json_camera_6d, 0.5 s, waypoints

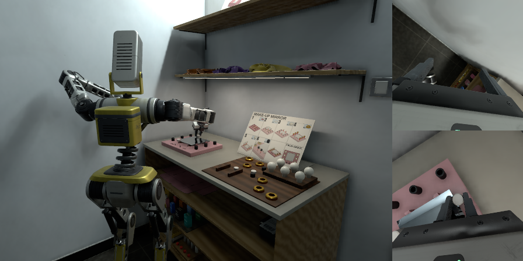R 15 30 1767, -17 71 69, 94 -9 32, 26. L -564 -16 1537, -29 88 37, 47 -21 86, 110. Base. Camera 493, -1 -97 -22
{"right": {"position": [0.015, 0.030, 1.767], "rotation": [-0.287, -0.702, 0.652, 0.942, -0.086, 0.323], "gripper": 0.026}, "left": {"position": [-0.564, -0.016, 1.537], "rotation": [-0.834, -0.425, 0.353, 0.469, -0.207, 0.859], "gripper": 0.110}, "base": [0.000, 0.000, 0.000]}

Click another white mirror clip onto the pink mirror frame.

{"right": {"position": [0.016, 0.026, 1.766], "rotation": [-0.291, -0.685, 0.668, 0.942, -0.085, 0.323], "gripper": 0.000}, "left": {"position": [-0.563, -0.016, 1.539], "rotation": [-0.833, -0.425, 0.354, 0.469, -0.204, 0.859], "gripper": 0.110}, "base": [0.000, 0.000, 0.000]}
